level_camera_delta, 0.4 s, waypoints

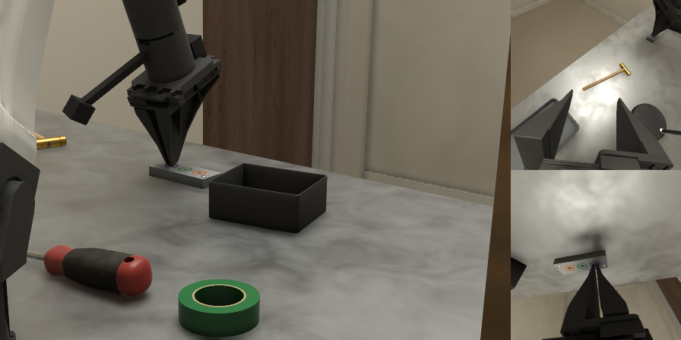R -97 265 974, 24 92 30, -80 1 60, 4. L -417 173 1182, 76 65 6, -2 12 -99, 75. Camera 291, 0 28 96, 100 -2 0

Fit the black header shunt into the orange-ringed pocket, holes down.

R511481494500500500497
